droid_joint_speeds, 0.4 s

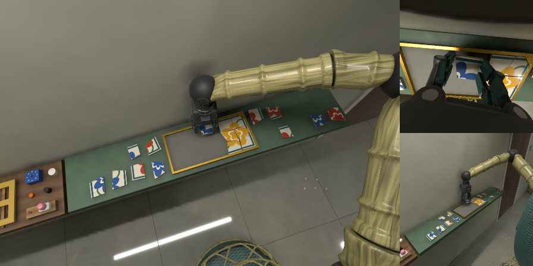R joints 124 36 59 110 113 72 -99, 687 -104 57, 0 0 -100, -31 -95 0, 56. Torso joints 505. Base. Camera 320 42 856, 39 -13 -91, -39 -92 -4

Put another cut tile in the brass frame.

[-0.01, 0.09, -0.03, 0.04, -0.07, 0.00, -0.18, 0.53, 0.000, 0.000, 0.000, 0.000]
